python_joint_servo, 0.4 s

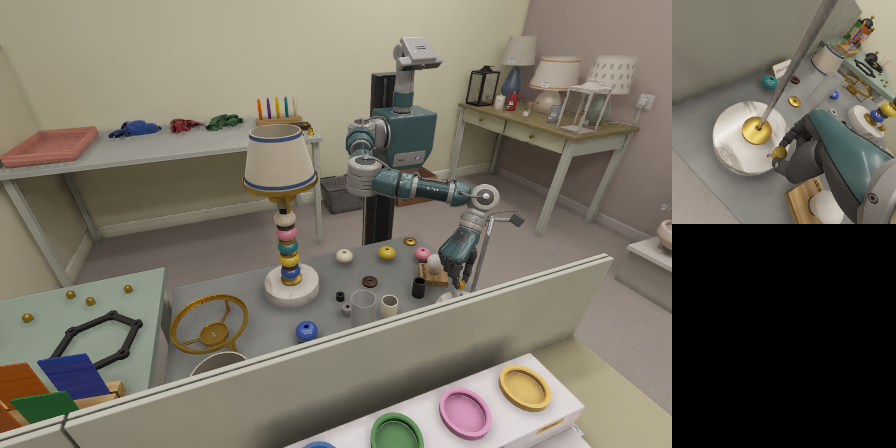R joints 87 23 -92 78 52 -101 126, 664 -113 80, 17 6 -98, 34 -94 0, 8, tips 16 30 124, 15 62 125, 7 45 62, -10 42 56, -22 42 51. Torso joints 526. Base. Camera 1196 -613 659, -82 25 -52, 30 95 -1
arm.servo_j([1.524, 0.402, -1.606, 1.364, 0.912, -1.758, 2.204])
arm.gripper.move(0.008)
arm.move_thumb(0.016, 0.030, 0.124)
arm.move_index(0.015, 0.062, 0.125)
arm.move_middle(0.007, 0.045, 0.062)
arm.move_ring(-0.010, 0.042, 0.056)
arm.move_little(-0.022, 0.042, 0.051)
torso.move(0.526)
base.move(0.000, 0.000, 0.000)

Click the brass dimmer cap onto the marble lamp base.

arm.servo_j([1.499, 0.380, -1.616, 1.318, 0.887, -1.726, 2.201])
arm.gripper.move(0.000)
arm.move_thumb(0.017, 0.044, 0.120)
arm.move_index(0.018, 0.048, 0.120)
arm.move_ring(-0.011, 0.043, 0.056)
